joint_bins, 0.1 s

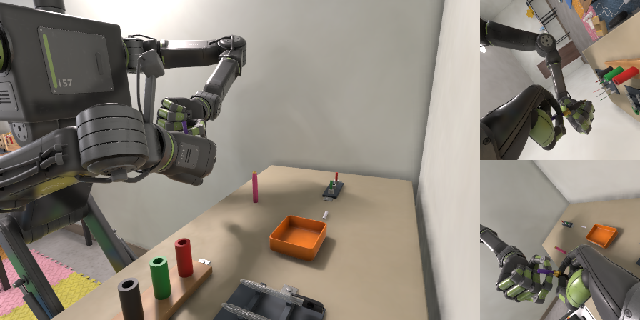R joints 38 17 -18 76 94 -95 27, 453 -48 971, -73 64 -22, 68 66 -33, 0, tips 12 38 105, 19 56 109, 6 45 63, -10 43 56, -22 41 51. L joints 92 35 -123 114 -84 -26 78, 462 -54 1001, 80 -59 -10, 59 81 -1, 0, tips 16 -38 106, 19 -53 108, 6 -45 63, -10 -43 56, -22 -41 51. Torso joints 420. Base. Camera 786 -435 1087, -47 84 -27, 88 48 -4

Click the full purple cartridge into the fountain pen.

128 128 128 128 128 128 128 0 128 128 128 128 128 128 128 128 128 128 128 128 128 128 128 128 128 128 126 121 126 141 0 128 128 128 128 128 128 128 128 128 128 128 128 128 128 128 128 128 128 128
